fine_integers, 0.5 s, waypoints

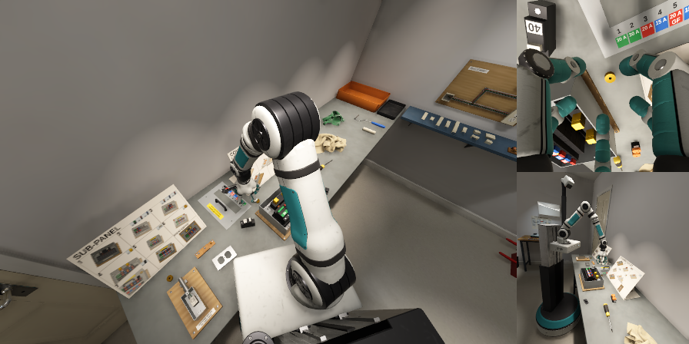R 495 112 149, 4 -7 -100, 72 -69 8, 68, tips 0 -42 146, 40 -13 147, 25 34 146, -25 34 147, -39 -13 146. Base. Camera 17 170 921, 62 -15 -77, -23 -97 0
49527,11214,14937,28087,12063,185,6814,0,-4241,14628,3969,-1288,14658,2467,3361,14649,-2479,3405,14670,-3947,-1293,14647,0,0,0

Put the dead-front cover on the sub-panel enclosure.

50989,15349,14891,19822,22865,-443,6841,0,-4237,14633,4008,-1290,14667,2518,3351,14658,-2510,3430,14678,-3986,-1297,14655,-4,12,7
